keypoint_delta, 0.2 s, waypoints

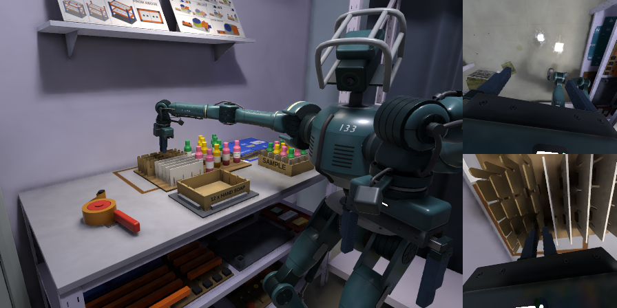R -325 382 1308, -10 99 11, 66 15 -74, 13. L 216 273 340, 0 100 0, -46 0 89, 110. Base. Camera 512, 0 29 96, 100 0 0

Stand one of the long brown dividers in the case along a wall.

R500520505499500501499500501 L500500500 B500500500
